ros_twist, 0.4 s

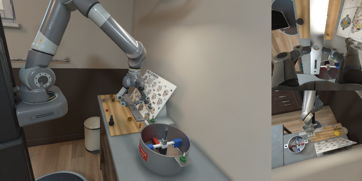R 450 -226 171, 0 1 -100, 95 -30 0, 32, tips 0 -29 158, 30 99 175, 0 26 160, -30 99 175. Camera 24 -788 525, 58 73 -36, 80 -59 9

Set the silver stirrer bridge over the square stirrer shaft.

twist: {linear: {x: -0.024, y: -0.247, z: 0.065}, angular: {x: 0.00, y: 0.00, z: 0.00}}
gripper: {position: 0.017}
thumb: {thumb_x: 0.000, thumb_y: 0.000, thumb_z: 0.000}
index: {index_x: 0.000, index_y: 0.000, index_z: 0.000}
middle: {middle_x: 0.000, middle_y: 0.000, middle_z: 0.000}
ring: {ring_x: 0.000, ring_y: 0.000, ring_z: 0.000}
